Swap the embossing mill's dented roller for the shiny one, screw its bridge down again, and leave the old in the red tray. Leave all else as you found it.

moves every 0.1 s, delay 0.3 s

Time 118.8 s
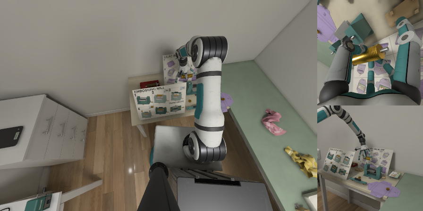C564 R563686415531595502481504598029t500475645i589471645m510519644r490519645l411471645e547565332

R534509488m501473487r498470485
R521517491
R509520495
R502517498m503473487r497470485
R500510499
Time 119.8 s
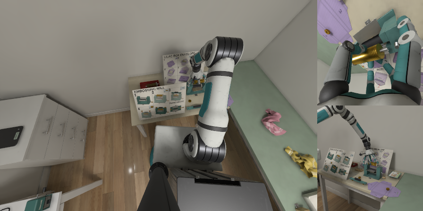C564 R588695407533594500481506598029t500474646i591471644m511518644r490518645l411471645e558566333

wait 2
Rm505473488r495471486
hold
R500499499
R500504500500500498500
R499509502
R499511501501499498500
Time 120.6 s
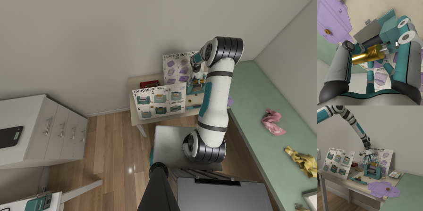C564 R588695407533594500481506598030t500474646i591471644m513518645r488518645l411471645e558566333

R500511500
R500511499
R501511499
R501510499m501473486
R501509499500500500500t500529481m498478488r500476488
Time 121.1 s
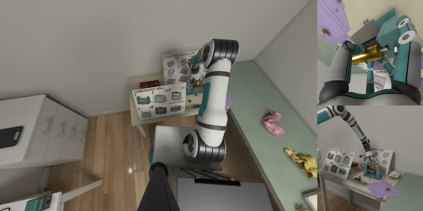C564 R588700408535594501481506598031t500474646i591471644m513518645r488518645l411471645e558570335

Rt500512494i499500500m498492496r502492497
Rt500499500i499500500m499500499r501500500
Ri500500501r500501500
R501501499i500500501m500500499
Rt500501500i499500500m501500500r499501500
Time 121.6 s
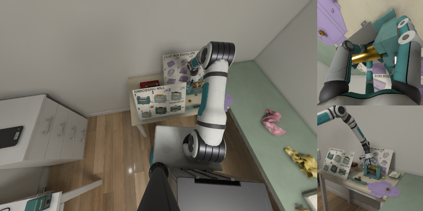C564 R588705408536593501481506598033t500474646i591471644m516518646r485517646l411471645e558573337

Rt500499499i500500499m502502500r498502500
Rt500497499m503503500r497504500
Rt500497499i499500500m503503500
Rm502502500r499502500
Rt500501500
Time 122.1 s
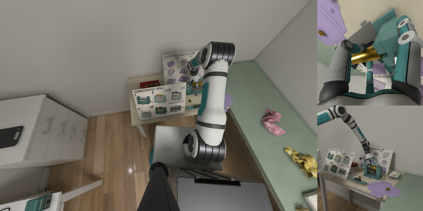C564 R588705408536593501481506598037t500471646i591471644m516520646r485520646l411471645e558573337

Rt500502500
Ri499500501
R501496499
R501488499
R500481499
R500477499i498501501
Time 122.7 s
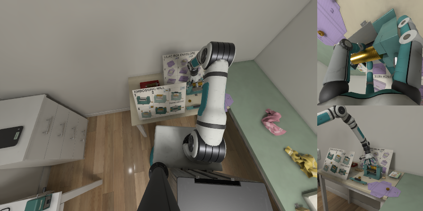C564 R588706408535593501481506598043t500470645i591471644m519522646r483523646l411471645e558573337

R501475499500501504500t500500501i521493486m498501501r501500501l477492484
R504472499499501512500t500501500m498500500r501499500
R505476495499500516500t500510496i514495490m493493496r506493496l484495489
R506486486500500515500t500499501i507497494m499500500r501500500l492497493
R505498475500501512500t500501502m499499501r501500501
